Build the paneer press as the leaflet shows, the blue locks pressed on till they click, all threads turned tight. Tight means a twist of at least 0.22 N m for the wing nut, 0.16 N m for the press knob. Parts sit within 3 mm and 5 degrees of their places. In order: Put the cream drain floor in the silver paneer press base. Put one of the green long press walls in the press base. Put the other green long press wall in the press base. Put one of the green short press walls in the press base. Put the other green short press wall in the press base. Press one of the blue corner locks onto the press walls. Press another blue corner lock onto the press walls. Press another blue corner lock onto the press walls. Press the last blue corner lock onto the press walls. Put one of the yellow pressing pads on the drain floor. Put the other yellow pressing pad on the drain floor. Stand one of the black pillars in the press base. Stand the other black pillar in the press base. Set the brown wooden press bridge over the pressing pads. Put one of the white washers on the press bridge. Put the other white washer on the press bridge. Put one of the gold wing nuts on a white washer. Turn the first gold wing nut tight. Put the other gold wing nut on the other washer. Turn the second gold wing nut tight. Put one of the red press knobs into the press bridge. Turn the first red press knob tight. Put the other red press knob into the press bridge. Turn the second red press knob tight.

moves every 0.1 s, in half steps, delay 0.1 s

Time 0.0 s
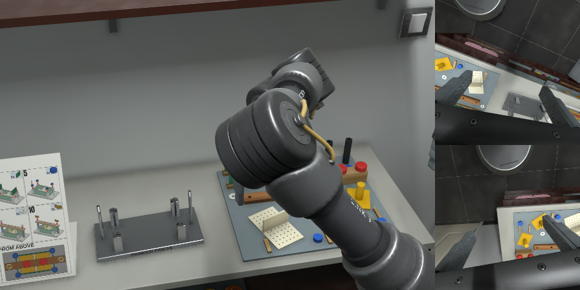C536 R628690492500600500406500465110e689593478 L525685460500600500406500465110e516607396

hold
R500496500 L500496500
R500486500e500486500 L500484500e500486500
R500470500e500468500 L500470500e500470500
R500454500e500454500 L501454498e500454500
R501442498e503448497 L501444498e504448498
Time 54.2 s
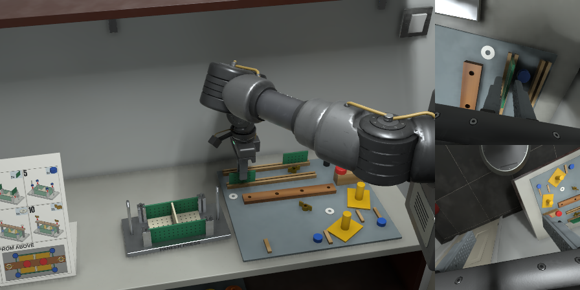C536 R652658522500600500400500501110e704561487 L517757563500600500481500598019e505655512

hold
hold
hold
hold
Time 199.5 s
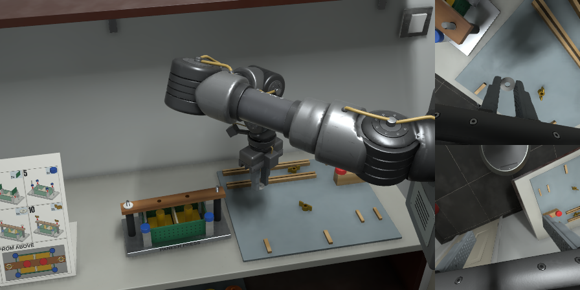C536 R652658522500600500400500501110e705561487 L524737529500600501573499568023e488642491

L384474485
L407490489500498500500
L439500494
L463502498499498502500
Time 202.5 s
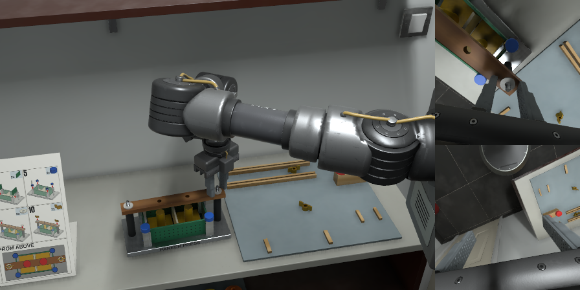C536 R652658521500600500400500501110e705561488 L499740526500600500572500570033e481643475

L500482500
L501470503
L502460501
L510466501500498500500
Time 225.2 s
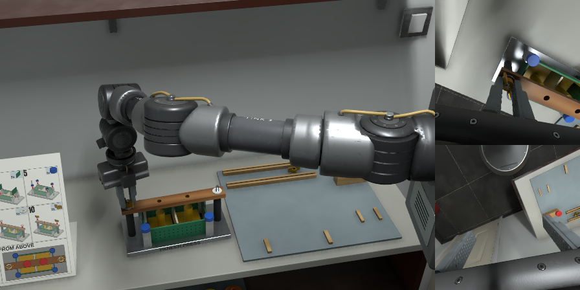C536 R652658522500600500400500501110e704561487 L444738512500600500591500541016e479649467

hold
hold
L500500500500540500500e503492499
L500500500500572500500
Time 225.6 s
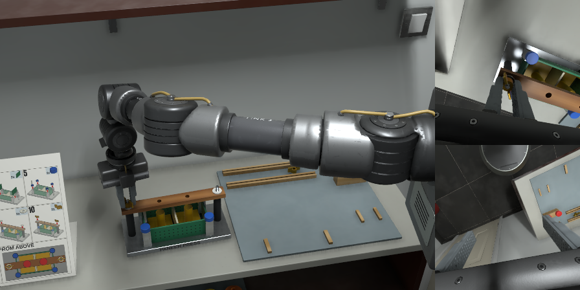C536 R652658521500600500400500501110e704561487 L444738512500600500593500536016e479649467

L500500500500566500500
hold
hold
hold
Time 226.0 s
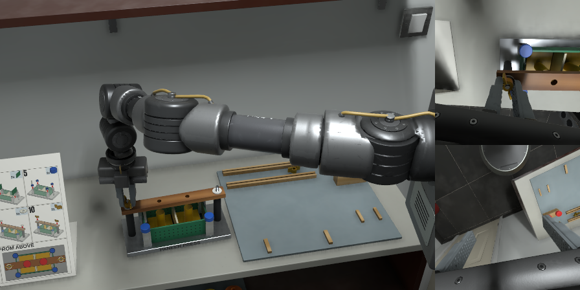C536 R652658522500600500400500501110e704561487 L444738513500600500600500503016e479648467

L502500501500516500500
L500500500500528500500
L500500500500526500500
hold
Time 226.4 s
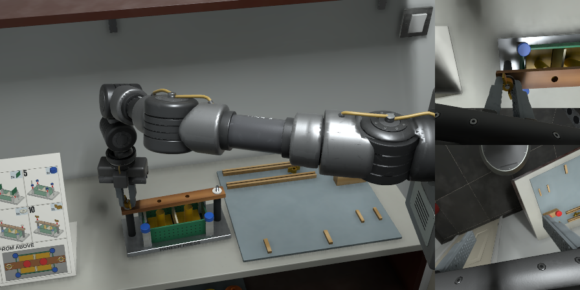C536 R652658522500600500400500501110e704561487 L444738513500600500600500493016e479648467

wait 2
L500500500500502500524
L500496500500498500500
L500474500
L504454501500498500500
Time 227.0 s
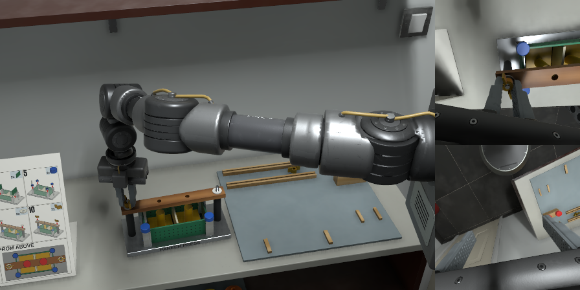C536 R652658522500600500400500501110e704561487 L444738513500600500600500492017e479648468

L516454508500492500500
L536472519500482500500
L562490536500468500500
L584502550500456500500
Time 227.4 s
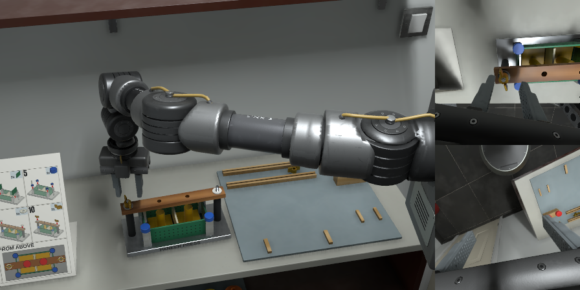C536 R652658521500600500400500501110e704561487 L447731514500600500600500498040e479646466

L604514561500446500500
L612520566500440500500
L618526570500436500500e513500553
L619528571501436498500
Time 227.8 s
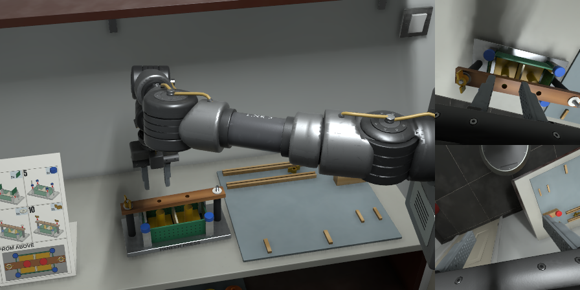C536 R652658522500600500400500501110e704561487 L465733525499600500595501530040e479646469

L619534571501436498500
L618542568501436498500
L616546570500436500500
L618548570500436500480
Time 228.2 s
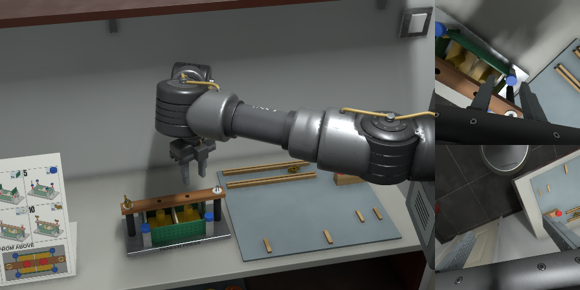C536 R652658522500600500400500501110e704561487 L487739538500600500575500566040e484648482

L618544570500436500500
L618540570501436498500
L618534570503436499500
L616530570502438501500
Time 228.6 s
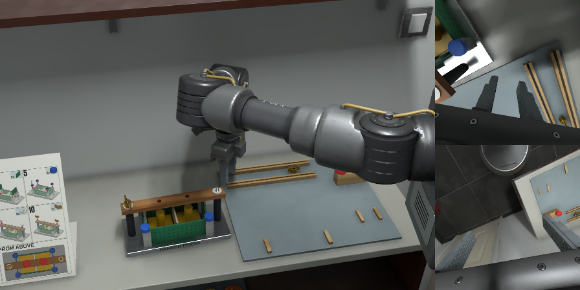C536 R652658522500600500400500501110e704561487 L509748552500600500542500591025e494654499

L616528568500438500500e581528583
L618524570500436500500
L618520570500436500500
L614518567500438500500
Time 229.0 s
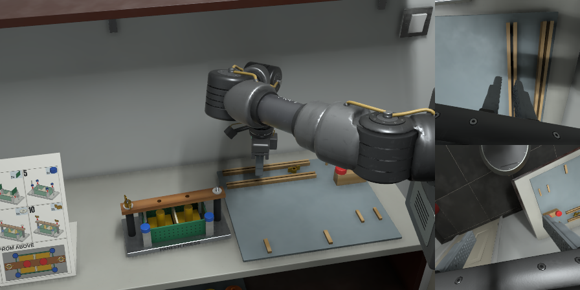C536 R652658522500600500400500501110e704561487 L531753565500600500502500600020e509660514

L601516558500446500500
L581514547500456500500
L554510533502470501500
L533508520502482501500
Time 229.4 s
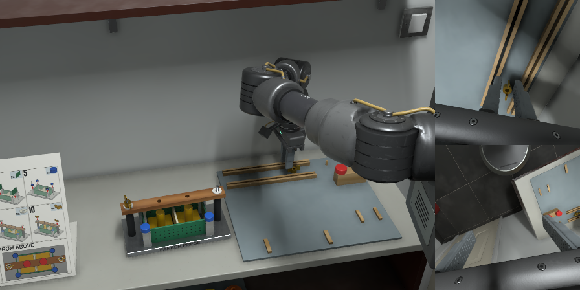C536 R652658522500600500400500501110e704561487 L551757576500600499466501594020e527665526

L516504510
hold
hold
hold
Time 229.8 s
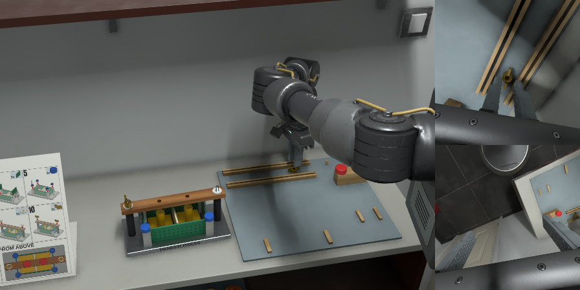C536 R652658522500600500400500501110e704561487 L555758579500600500459500591020e532667528

hold
L501512498500504500500
L501524498500506500500
L501528498500506500500
L500520500
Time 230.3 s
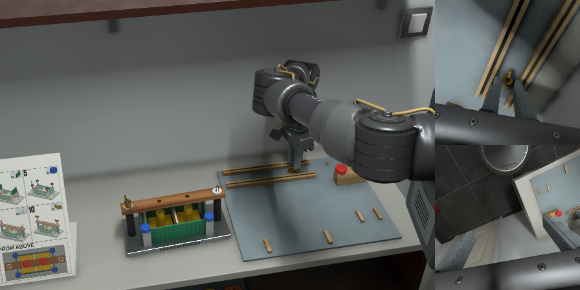C536 R652658521500600500400500501110e704561487 L555761579500600500461500592020e533668528

hold
hold
L500500500
L500500500500500500480
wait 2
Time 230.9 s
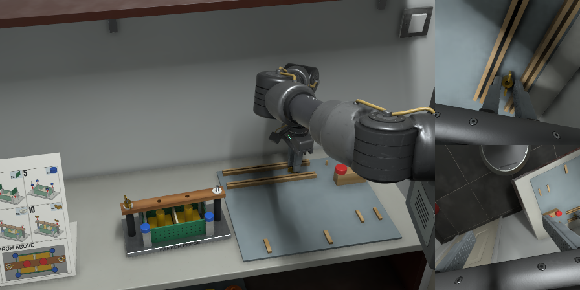C536 R652658522500600500400500501110e704561487 L555762579500600500462500592020e534669528

hold
hold
hold
hold
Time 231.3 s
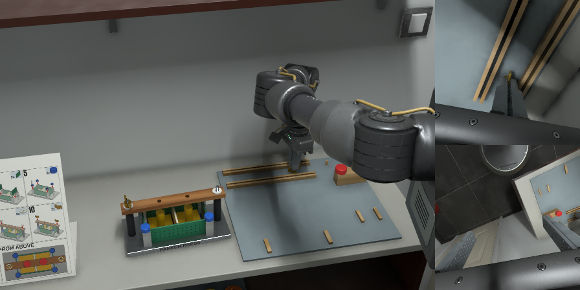C536 R652658522500600500400500501110e704561487 L555763579500600500462500592003e534669528

hold
L500480500
L497460497
L487448487
L473454474e449462482
L449460453e424456468
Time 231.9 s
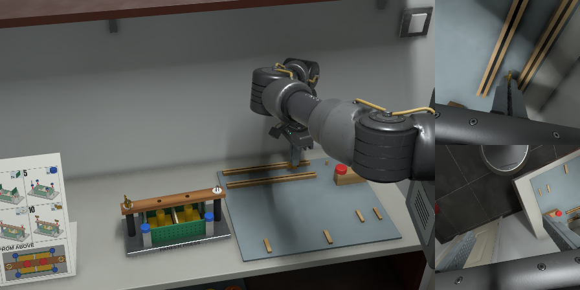C536 R652658522500600500400500501110e704561487 L554756578500600500462499592003e528664527

L428460433e406452453
L412458417e392450433
L406454410499502497500e393452423
L403446407e397444412
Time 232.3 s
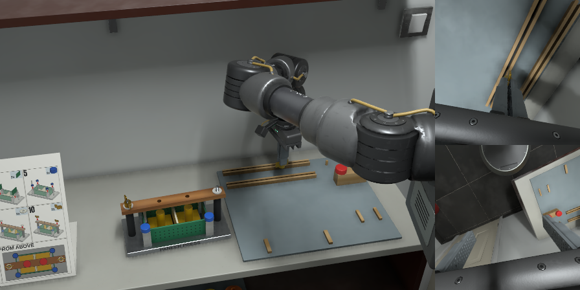C536 R652658522500600500400500501110e705561487 L543749567499600501462499592003e514657519

L401438407e404446405
Re501502498 L403434407e414440400
L403436407499502502500e422448395
L402442409e432458390
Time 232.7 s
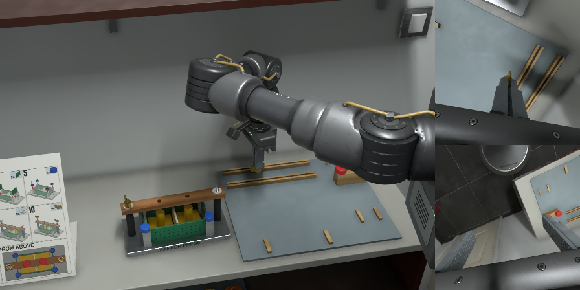C536 R652658522500600500400500501110e704561487 L524738550500600500462500593003e495647501

L402456409e441470389
L415474420
L433488437
L456498457
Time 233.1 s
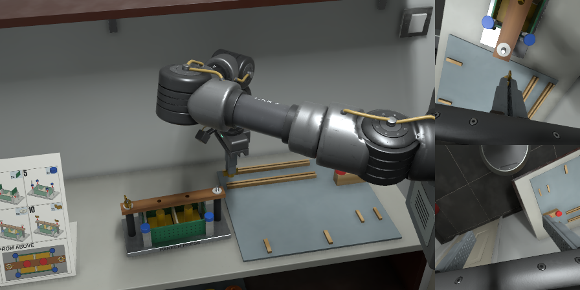C536 R652658521500600500400500501110e704561488 L506729533500600501463499593003e483641480

L471500475
L487498489
hold
hold
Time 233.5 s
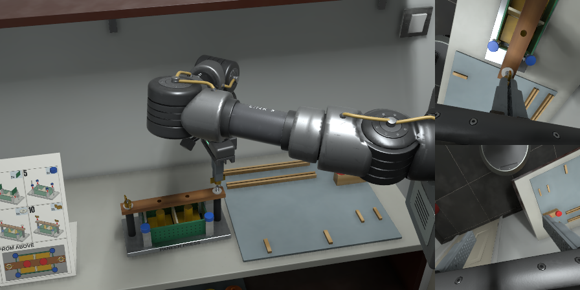C536 R652658522500600500400500501110e704561488 L499729527500600500463500593003e480642473

hold
L500508500
L498516499
L498520499
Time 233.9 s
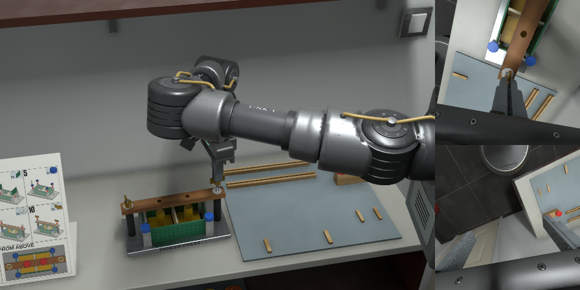C536 R652658521500600500400500501110e704561488 L499730526500600500463500593003e480642473

L500516500
hold
hold
L501500498
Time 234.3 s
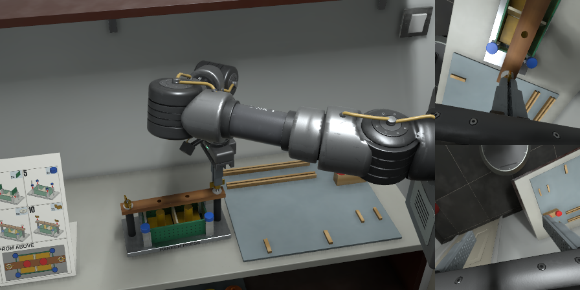C536 R652658522500600500400500501110e704561488 L499733527500600500463500593003e481643473

hold
hold
L500506500
L500514500500508500500
L500512500500550500500
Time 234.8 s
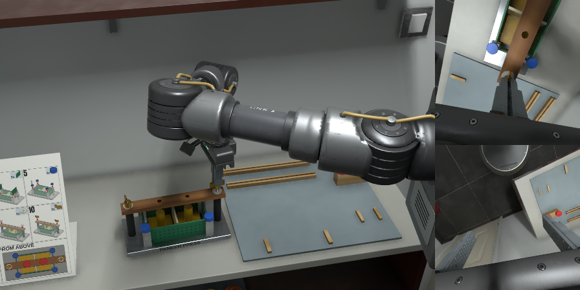C536 R652658522500600500400500501110e704561488 L499733526500600500463500593003e481643473

L500504500500594500500
L500502500500624500500
Re500502500 L500502500500632500500e501494503
L500502500500636500500
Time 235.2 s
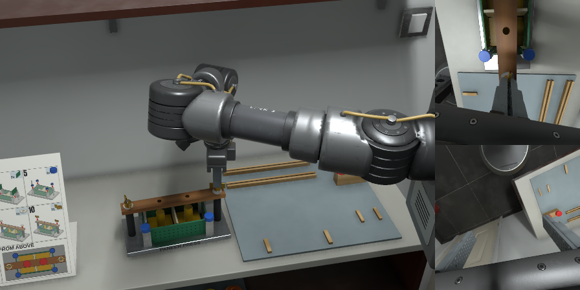C536 R652658522500600500400500501110e704561488 L499734526500600500511500599003e481644473

L500502500500636500500
L500500500500634500500
L498500499500624500500
L498500499500586500500
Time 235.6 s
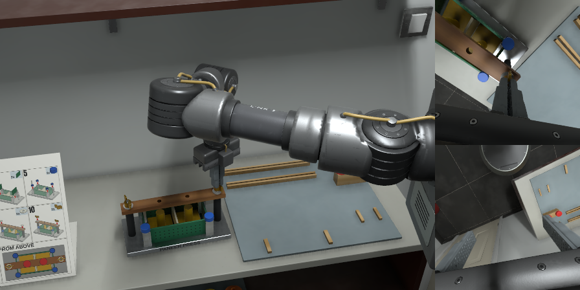C536 R652658521500600500400500501110e704561488 L499734526500600500584500555003e481643473

hold
hold
hold
L498500499499500502540
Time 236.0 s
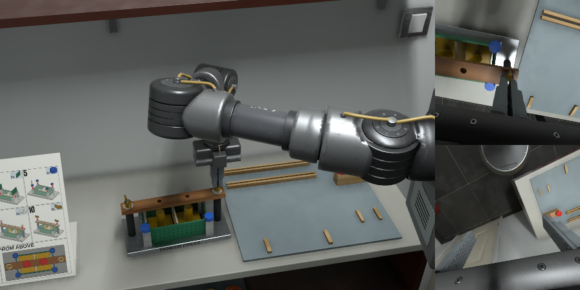C536 R652658522500600500400500501110e704561487 L499734526500600500598500520003e481643473

L500500500499500502540
L500500500500500500540
L500500500500500500533
hold
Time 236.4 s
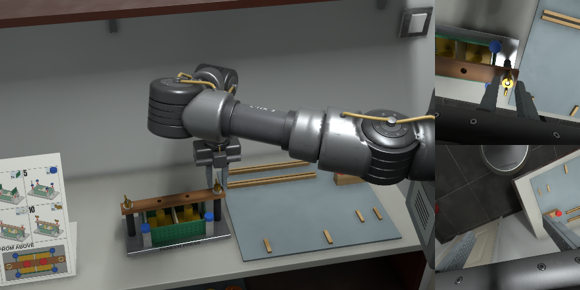C536 R652658522500600500400500501110e704561487 L499735526500600500598500519033e481643474

L501500498
L501502498
L500510500
L500516500
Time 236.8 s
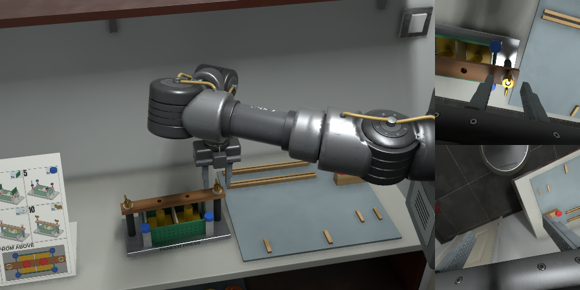C536 R652658522500600500400500501110e704561488 L499735526500600500598500519045e481643474

L502514501
hold
hold
hold
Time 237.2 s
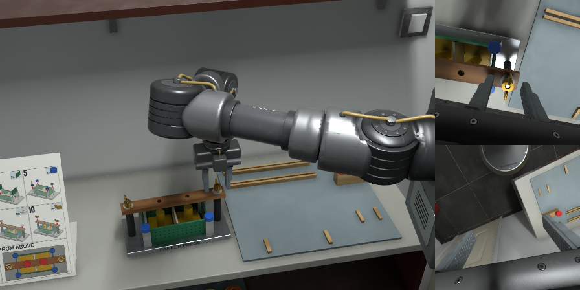C536 R652658522500600500400500501110e704561488 L499737526500600500598500519045e481644474

hold
L499500496500498500500
L495498477500488500500
L489498458500478500500
L482498454500472500500
L475500462500470500500
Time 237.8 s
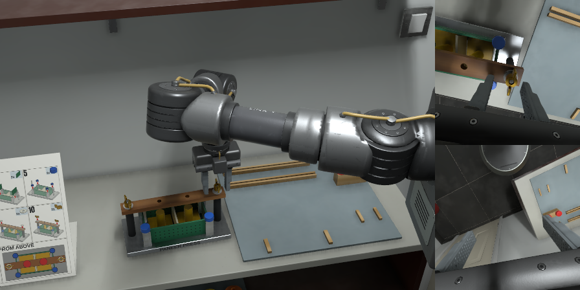C536 R652658522500600500400500501110e704561488 L499737523500600500597500526045e480644471

L471500475500470500500
L469500487500472500500
L469500504500470500500
L469500521500470500500
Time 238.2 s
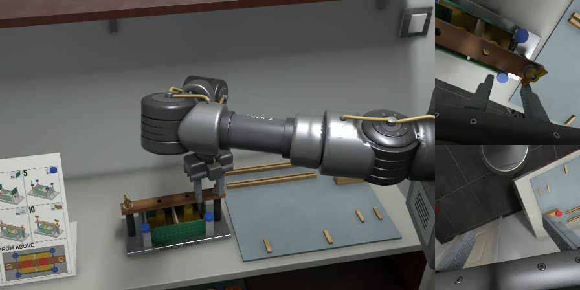C536 R652658522500600500400500501110e705561487 L493737517500600500589500546045e478645463

L474500533500470500500
Re500502500 L481500538500470500500e509488535
L496500537500470500500
L512500532499472502500
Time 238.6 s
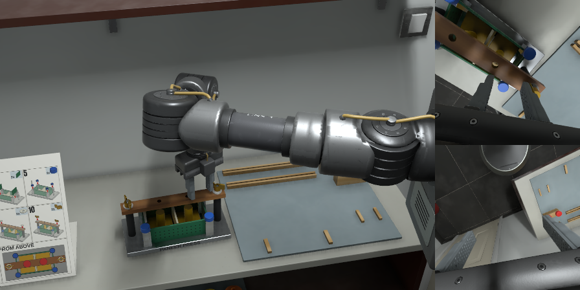C536 R652658521500600500400500501110e705561487 L489737522501600500579500561045e479645467

L528500524500470500500
L536498517502470501500
L542498500502470501500
L548500485500472500500
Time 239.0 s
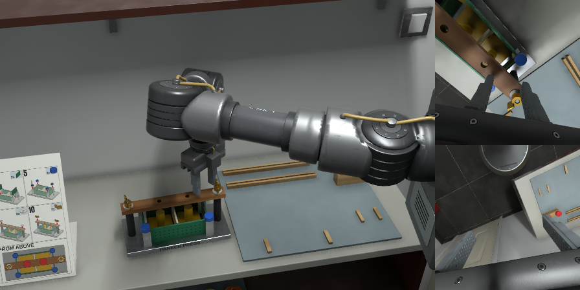C536 R652658521500600500400500501110e705561487 L492737527500600500566500575044e481643473

L548500470500472500500
L546500465500472500500
L533500461500470500500
L514500460500470500500
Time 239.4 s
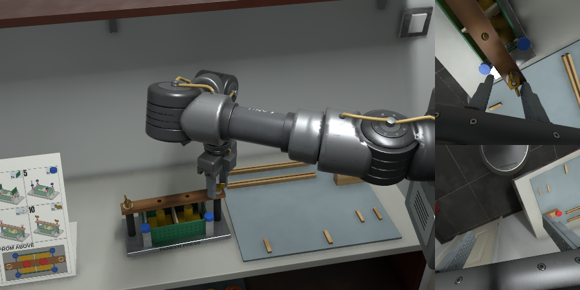C536 R652658522500600500400500501110e705561487 L502737522499600500548500587045e480644470

L496500463501470498500
L486500466499470497500
L474500476498470499500
L463500489498470499500
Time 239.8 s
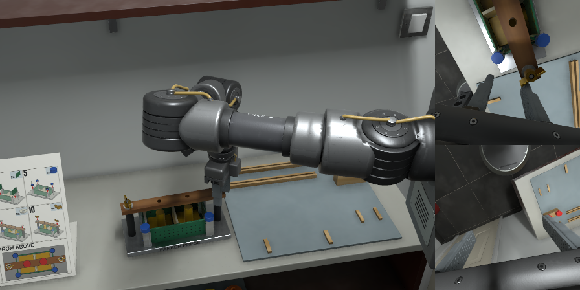C536 R652658522500600500400500501110e705561487 L502737516500600501532499595045e478645465

L458500505500470500500
L459502513500470500500
L471502522500470500500
L487500531500470500500
